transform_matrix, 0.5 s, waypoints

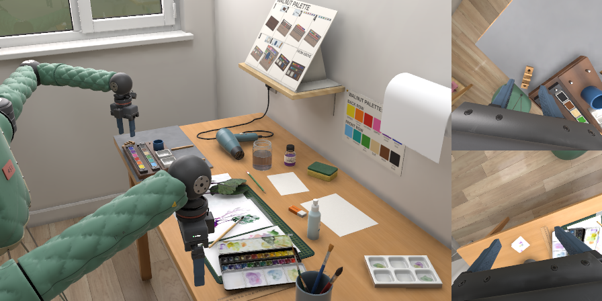R 608 -607 191, 0 0 -100, 0 100 0, 110. L 515 447 71, 0 0 -100, 71 -71 0, 51. Base. Camera 484 -1449 857, 21 88 -43, 97 -24 -2
right matrix: -1.000 0.000 -0.002 0.608 0.000 1.000 0.001 -0.607 0.002 0.001 -1.000 0.191; gripper: 0.110
left matrix: 0.707 0.707 0.002 0.515 0.707 -0.707 -0.005 0.447 -0.002 0.004 -1.000 0.071; gripper: 0.051
base: 0.000 0.000 0.000

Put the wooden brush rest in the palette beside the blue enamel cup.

right matrix: -1.000 0.000 -0.003 0.608 0.000 1.000 -0.001 -0.607 0.003 -0.001 -1.000 0.191
left matrix: 0.737 0.676 -0.008 0.515 0.676 -0.737 -0.004 0.447 -0.008 -0.002 -1.000 0.057
